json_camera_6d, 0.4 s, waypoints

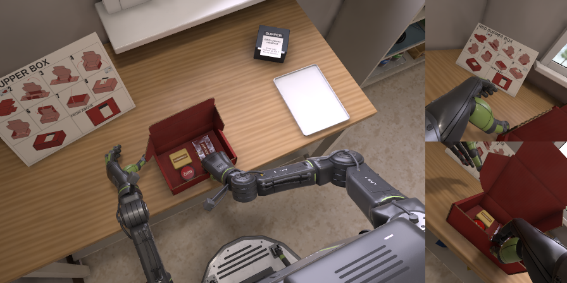R -8 99 1092, -9 26 96, -59 -79 16, 0, tips 15 40 124, 21 53 125, 5 51 124, -12 49 121, -28 51 109. L -251 37 1033, 26 -57 78, 95 29 -10, 72, tips 15 -4 125, 21 -91 125, 4 -91 125, -12 -91 121, -28 -92 108. Base. Camera 1885, 1 -38 -92
{"right": {"position": [-0.008, 0.099, 1.092], "rotation": [-0.803, 0.552, -0.227, -0.590, -0.792, 0.161], "gripper": 0.000, "thumb": [0.015, 0.040, 0.124], "index": [0.021, 0.053, 0.125], "middle": [0.005, 0.051, 0.124], "ring": [-0.012, 0.049, 0.121], "little": [-0.028, 0.051, 0.109]}, "left": {"position": [-0.251, 0.037, 1.033], "rotation": [0.166, -0.770, -0.616, 0.952, 0.289, -0.104], "gripper": 0.072, "thumb": [0.015, -0.004, 0.125], "index": [0.021, -0.091, 0.125], "middle": [0.004, -0.091, 0.125], "ring": [-0.012, -0.091, 0.121], "little": [-0.028, -0.092, 0.108]}, "base": [0.000, 0.000, 0.000]}

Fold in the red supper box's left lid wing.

{"right": {"position": [-0.006, 0.103, 1.099], "rotation": [-0.803, 0.552, -0.226, -0.591, -0.789, 0.171], "gripper": 0.000, "thumb": [0.018, 0.070, 0.109], "index": [0.019, 0.034, 0.116], "middle": [0.005, 0.044, 0.120], "ring": [-0.011, 0.044, 0.118], "little": [-0.028, 0.051, 0.109]}, "left": {"position": [-0.228, 0.046, 1.024], "rotation": [0.050, -0.796, -0.604, 0.997, 0.077, -0.019], "gripper": 0.076, "thumb": [0.016, -0.001, 0.124], "index": [0.021, -0.091, 0.125], "middle": [0.004, -0.090, 0.125], "ring": [-0.012, -0.090, 0.122], "little": [-0.028, -0.093, 0.108]}, "base": [0.000, 0.000, 0.001]}
